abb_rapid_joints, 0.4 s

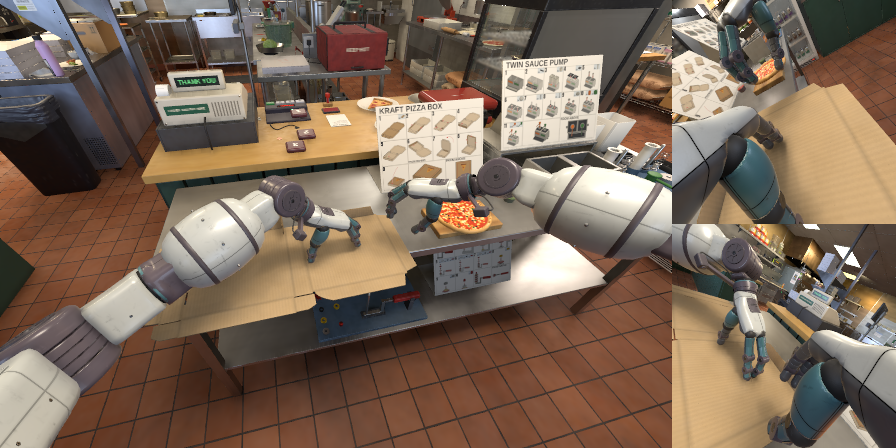R joints 69 70 -59 102 105 -36 -31, 705 -314 108, 15 27 -95, 68 67 30, 56, tips 21 20 153, 30 96 154, 6 96 154. L joints 75 21 -63 87 68 -62 -21, 716 -120 20, 2 -3 -100, -26 97 -3, 119, tips 21 14 151, 30 -130 153, 6 -131 154. Torso joints 498. Base. Head -11 42. Camera 182 -16 612, 73 -15 -67, -20 -98 0
T_ROB_R: MoveAbsJ [69.3,69.7,-59.1,101.9,104.9,-35.5,-30.8], vmax, fine, tool0;
T_ROB_R: g_MoveTo 56.1;
T_ROB_R: Set_thumb [21.4,20.0,152.9];
T_ROB_R: Set_index [29.6,96.4,154.3];
T_ROB_R: Set_middle [5.6,96.4,154.1];
T_ROB_L: MoveAbsJ [74.7,20.8,-63.5,87.5,68.4,-62.0,-21.3], vmax, fine, tool0;
T_ROB_L: g_MoveTo 119.0;
T_ROB_L: Set_thumb [21.5,13.7,150.8];
T_ROB_L: Set_index [29.8,-130.2,153.3];
T_ROB_L: Set_middle [5.8,-130.5,154.4];
Set_torso [497.7];
Set_base [0.0,0.0,0.0];
Set_head [-11.5,42.4];

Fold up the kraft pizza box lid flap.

T_ROB_R: MoveAbsJ [50.2,72.0,-46.6,100.1,138.7,-32.5,-73.6], vmax, fine, tool0;
T_ROB_R: g_MoveTo 56.3;
T_ROB_R: Set_thumb [21.5,19.8,152.9];
T_ROB_R: Set_middle [5.6,96.5,153.9];
T_ROB_L: MoveAbsJ [74.5,20.3,-64.3,86.0,68.1,-62.4,-21.6], vmax, fine, tool0;
T_ROB_L: g_MoveTo 108.6;
T_ROB_L: Set_thumb [19.9,8.2,151.9];
T_ROB_L: Set_index [29.7,-130.5,153.3];
T_ROB_L: Set_middle [5.5,-119.7,156.3];
Set_base [0.1,0.0,0.0];
